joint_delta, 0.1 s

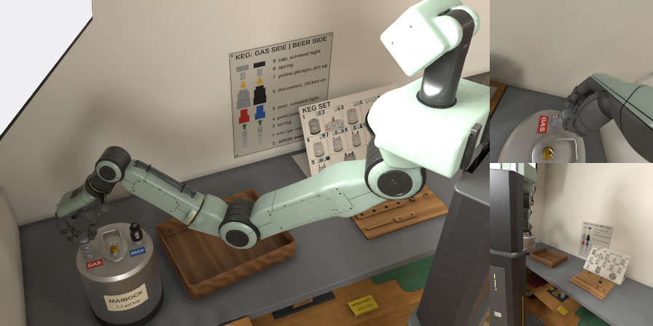R joints -27 48 72 6 -84 -8, 735 383 1082, -1 0 -100, 80 60 0, 19, tips 18 34 149, 32 72 150, 8 73 150, -13 50 71. Torso joints 699. Base. Camera -234 819 2115, 51 -58 -64, -76 -64 -3

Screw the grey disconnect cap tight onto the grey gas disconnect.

R461494514360487694486t504514497i498492497m500496498r500500498 B500500500
